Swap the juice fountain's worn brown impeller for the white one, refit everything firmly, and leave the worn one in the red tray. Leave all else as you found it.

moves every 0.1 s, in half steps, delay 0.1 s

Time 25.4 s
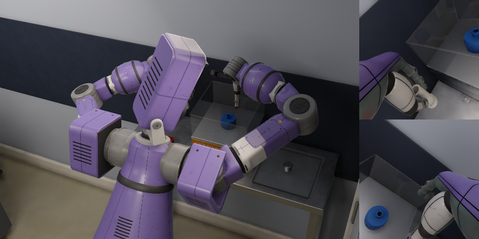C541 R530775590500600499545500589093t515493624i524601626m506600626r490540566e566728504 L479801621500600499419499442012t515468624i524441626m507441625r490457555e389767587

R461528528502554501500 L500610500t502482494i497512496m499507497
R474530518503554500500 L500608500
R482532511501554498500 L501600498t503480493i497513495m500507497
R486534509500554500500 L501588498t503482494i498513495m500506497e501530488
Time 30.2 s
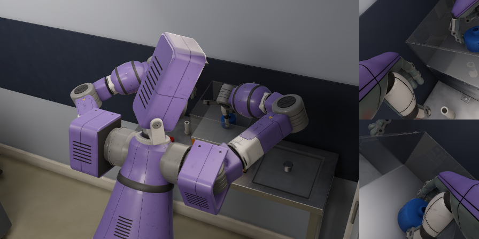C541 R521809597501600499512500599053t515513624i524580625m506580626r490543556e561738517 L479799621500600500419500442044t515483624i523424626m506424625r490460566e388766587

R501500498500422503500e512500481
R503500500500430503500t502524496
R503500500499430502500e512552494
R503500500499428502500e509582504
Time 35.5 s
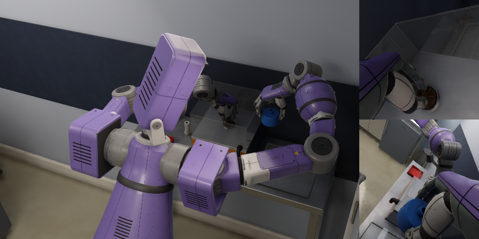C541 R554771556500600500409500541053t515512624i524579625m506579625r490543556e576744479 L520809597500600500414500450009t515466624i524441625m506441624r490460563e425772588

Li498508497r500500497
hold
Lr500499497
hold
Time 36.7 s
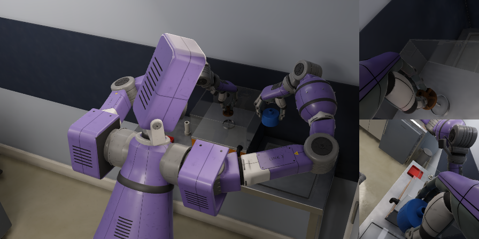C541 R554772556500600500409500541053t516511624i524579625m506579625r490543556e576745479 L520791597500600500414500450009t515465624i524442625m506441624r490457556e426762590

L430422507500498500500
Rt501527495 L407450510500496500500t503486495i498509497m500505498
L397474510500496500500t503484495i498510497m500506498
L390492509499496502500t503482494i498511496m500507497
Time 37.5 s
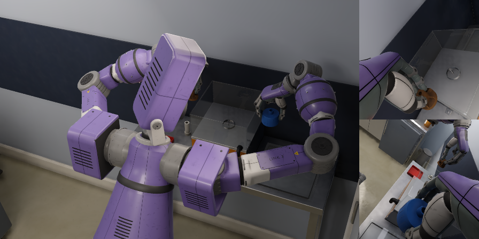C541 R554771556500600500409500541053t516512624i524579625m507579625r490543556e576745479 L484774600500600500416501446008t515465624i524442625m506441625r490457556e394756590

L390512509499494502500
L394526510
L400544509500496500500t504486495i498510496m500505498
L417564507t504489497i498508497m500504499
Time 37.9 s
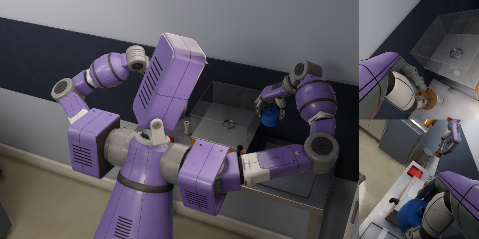C541 R554772556500600500409500541053t516511624i524578625m507579625r490543556e576744479 L461776602500600500418500443008t514464624i524442625m506441625r490457556e372757581

L436582504499498502500
R500500500 L459598504t503489496
L478604503m500503498
L490610500
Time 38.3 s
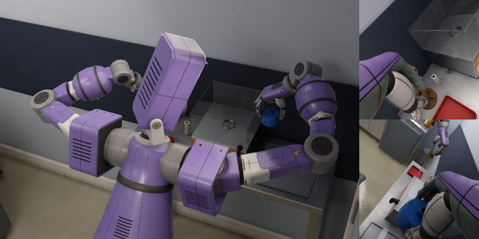C541 R554771556500600500409500541053t516511624i524578625m507579625r490543556e576744479 L447793603500600500419500442009t515465624i524442625m506442625r490457556e356759569

L497610500t503486496i498509497m500504498
L500612500500498500500t503484495i498511496m500505498
L501608498t503482494m500506498e501524498
L500590500i497512495
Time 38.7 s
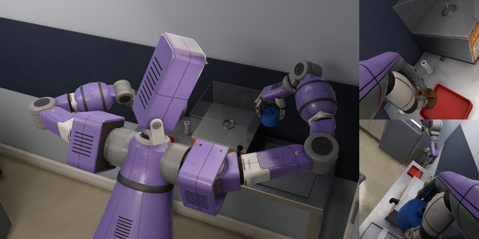C541 R554771556500600500409500541053t516511624i524578625m507579625r490543556e576744479 L446819603500600499419499442008t515465624i524442625m506441625r490457556e355766566

L500566500t503483494m500506497
L498538499t503487495i498511496m500505498
Lt503490497i498509497m500503499
L500500500t503489497
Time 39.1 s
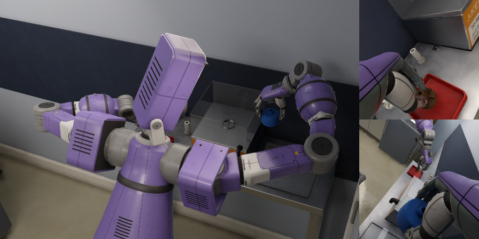C541 R554771556500600500409500541053t516511624i524578625m507579625r490543556e576745479 L446830603500600500419500441008t515465624i524442625m506442625r490457556e356768566

hold
Lt502488496
hold
L500512500
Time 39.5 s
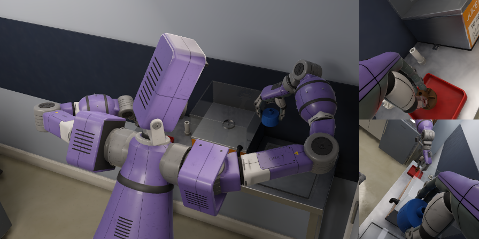C541 R554771556500600500409500541053t516511624i524578625m507579625r490543556e576744479 L446830603500600500419500441009t515465624i523441625m506441625r490457556e356768566

L500532500t502489497
L500546500
L500540500
L500528500
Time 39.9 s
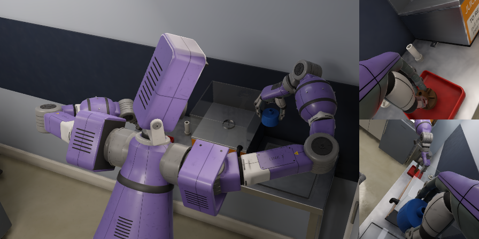C541 R554771556500600500409500541053t516511624i524578625m507579625r490543556e576745479 L446836603500600500419500441009t515465624i523441625m506441625r490457556e357770566

L500512500
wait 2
Lt502490497i499507498m500502499
L500500500t501497499i500502499m500501500
Lt500501500i500499500m500499500
Lt500501500i500499500m500498500
Lt500502500i499498500m500498500
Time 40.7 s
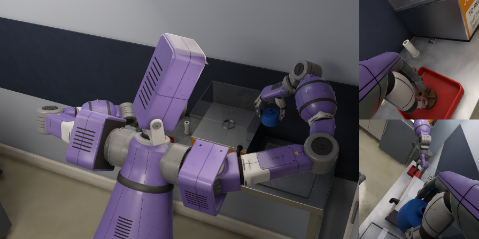C541 R554771556500600500409500541053t516511624i524578625m507579625r490543556e576745479 L446839603500600500419500441012t515467624i524440626m506441625r490457556e357772566

L500496500t500502500i499498500m500497500
L500478500t500505500i500494500m500494500r500501502
L499456504t500510500i500489500m500489500r500501505
L497440520t500513500i501486500m500487500r500501505
L495438544r500501506
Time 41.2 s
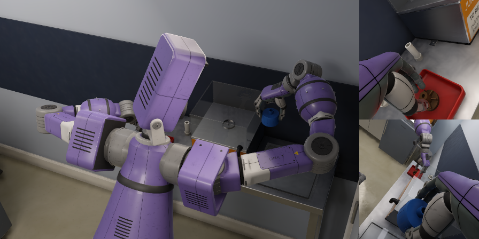C541 R554771556500600500409500541053t516511624i524578625m507579625r490543556e576745479 L446833604500600500419500441029t515475625i523431626m506431625r490458559e356769567

L491460571r500501505
L489488590r500501504
L488500599
Rt502525496i498489499 L488500602
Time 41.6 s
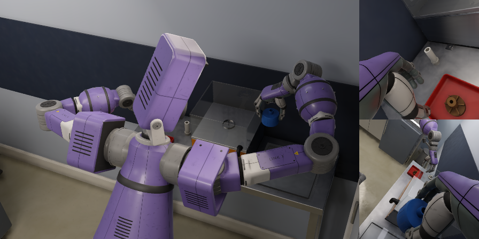C541 R554771556500600500409500541053t516511624i524578625m507579625r490543556e576744479 L444827617500600500419499441044t515482624i524424626m506424625r490459565e359768569

L488502599e540508530
L491506591e541508529
L492522564e533512520
L496534535
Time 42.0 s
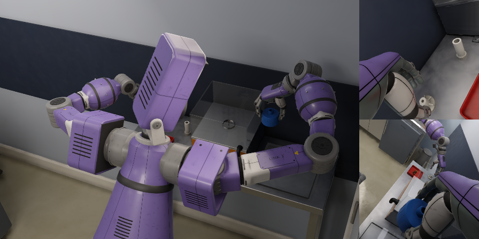C541 R554771556500600500409500541053t516511624i524579626m507579625r490543556e576744479 L442827637500600499419499442044t515483624i524424626m506424625r490460566e367771575

L498528513
hold
hold
hold
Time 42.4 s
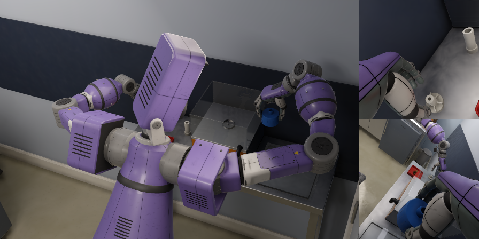C541 R554771556500600500409500541053t516511624i524579626m506579625r490543556e576744479 L441832642500600500419500441044t515483624i524424626m506424625r490460566e370773577

L500514497t500496500i500503500m501502500
L501528496t500491500i500509500m501508500
L501534496t500487500i500513500m500511500
L501530498t500488500i500513500m500512500
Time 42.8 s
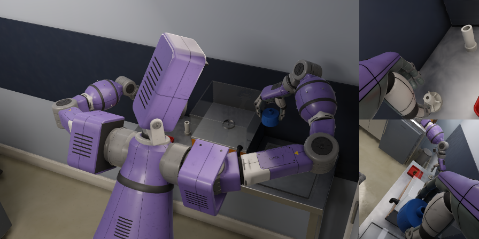C541 R554771556500600500409500541053t516511624i524579626m506579625r490543556e576744479 L441835641500600500419500441037t515479624i524427626m507427625r490460566e370774576

L500524500t500489500i500509500m500512500
L500520500t500497500i500507500m500505500
Lt500498500m500504500
Rt500526496 Lt501493498i499504499m500501499
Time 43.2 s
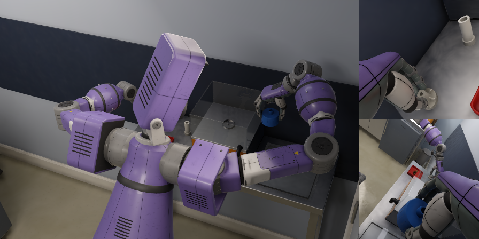C541 R554771556500600500409500541053t516511624i524579626m506579625r490543556e576744479 L441840641500600500419500441012t515467625i524440626m507441625r490460566e371776576

Lt502485495i498506497m499505497r500500497
Lt502482494i498507497m499506497
Lt502485495r500500497
Lt502484494i498509496r500500497
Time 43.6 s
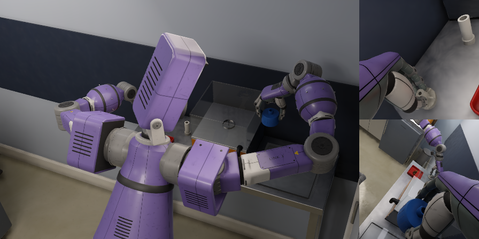C541 R554771556500600500409500541053t515512624i524579626m506579625r490543556e576744479 L441840641500600500419500441009t515465624i524441626m506441624r490460563e371776576

Lt502483494i498510497m500507497
Lt502482493i498511496m500508496r500500497
Li498512496r500499497
hold
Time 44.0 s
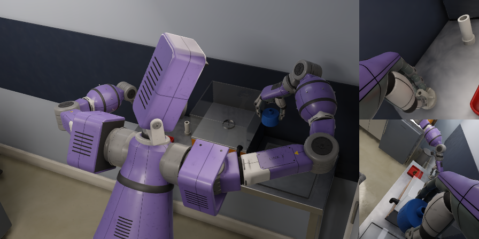C541 R554771556500600500409500541053t515512624i524579626m506579625r490543556e576744479 L441840641500600500419500441008t515464624i523441626m506441625r490460560e371776576

hold
L500474500r500499498
L500444500
L500412500
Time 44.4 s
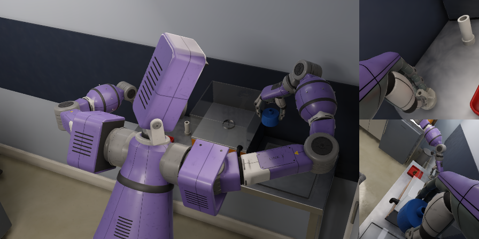C541 R554772556500600500409500541053t515512624i524579626m506579625r490543556e576744479 L441837641500600500419500441008t515464624i524441626m506442624r490458557e370774576

L500396500
L500386500e490454507
L500388500
L500386500
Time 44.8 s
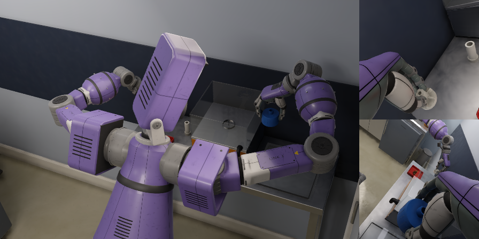C541 R554772556500600500409500541053t515512624i524579626m506579625r490543556e576744479 L441818641500600500419500441008t515464624i524441626m506442624r490458556e368768577

L503386500
L507386498
L517390491500502500500
L536400479
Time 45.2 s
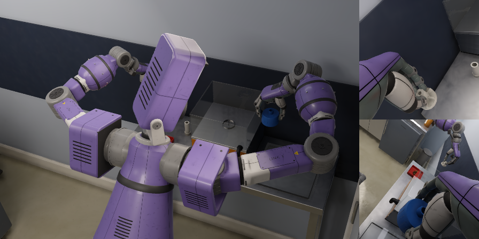C541 R554771556500600500409500541053t515512624i524579626m506579625r490543556e576745479 L442795641500600500419500441008t515464624i524441626m506442624r490458556e368761579

L557412468500502500500
L576438460500502500500e543476525
L588458454500504500500e546478525
L596478447
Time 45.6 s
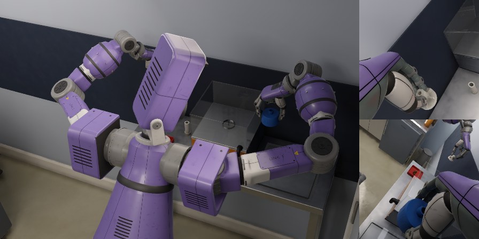C541 R554771556500600500409500541053t515512624i524579626m506579625r490543556e576744479 L453777635500600500418500442008t515464624i524441626m506442624r490458556e375756583

L597494445498504499500
L598498447498504499500
L600500445500504500500t501483494m500508497r500499500
L598500444500504500500
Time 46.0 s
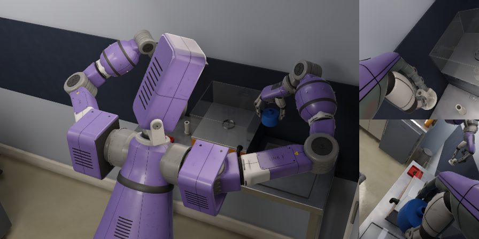C541 R554771556500600500409500541053t515512624i524579626m506579625r490543556e576745479 L473774623500600500417500445008t515464624i524441626m506442624r490458556e387754588

L599500442e573492516
L600500445501504498500e579488512
L598500447501504498500e580490508
L597504445500504500500t502484495
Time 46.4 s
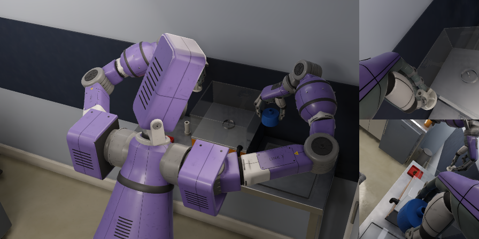C541 R554771556500600500409500541053t515512624i524579626m506579625r490543556e576745479 L494774612500600500415500447008t514464624i524442625m506441625r490457556e403753592

L597510445500504500500
L588532451t502485495i498510497m500507497
L574558458501502498500i499509497
L549586472t502486495m500506498
